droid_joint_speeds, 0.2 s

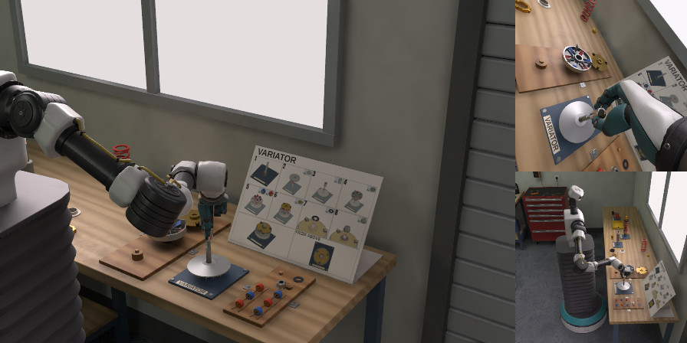R joints -22 66 118 63 -45 -8, 374 -370 152, 0 0 -100, 85 52 0, 16, tips 15 29 124, 23 58 125, 6 61 125, -10 43 56, -22 41 51. Torso joints 439. Base. Camera -1043 -1230 1028, 82 41 -40, 45 -89 0

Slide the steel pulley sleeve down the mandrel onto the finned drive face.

[-0.07, -0.11, -0.01, -0.10, 0.13, -0.06, 0.99, 0.000, 0.000, 0.000, 0.000, 0.000, 0.000, 0.000, 0.000, 0.000, 0.000, 0.000, 0.000, 0.000, 0.000, 0.000, 0.000, 0.000, 0.000, 0.00]
